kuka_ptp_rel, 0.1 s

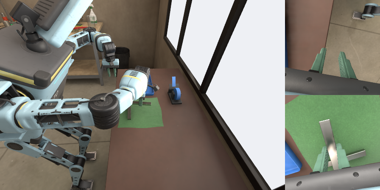R joints 117 5 -94 72 -89 87 -105, 545 20 61, -1 0 -100, -14 -99 0, 19. L joints 116 75 -89 137 89 -90 -28, 349 308 80, 0 0 -100, -100 1 0, 30. Torso joints 401. Base. Camera 492 -571 634, 8 75 -65, 100 -8 3

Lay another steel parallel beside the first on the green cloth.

R: PTP_REL {A1 -0.05, A2 0.07, A3 0.00, A4 -0.10, A5 0.01, A6 -0.04, A7 -0.16}
R: GRIP(0.0)
L: PTP_REL {A1 0.01, A2 -0.24, A3 -0.01, A4 -0.12, A5 0.01, A6 -0.06, A7 0.12}
SET_base({forward -1.9, left 5.0, turn_left -0.07})
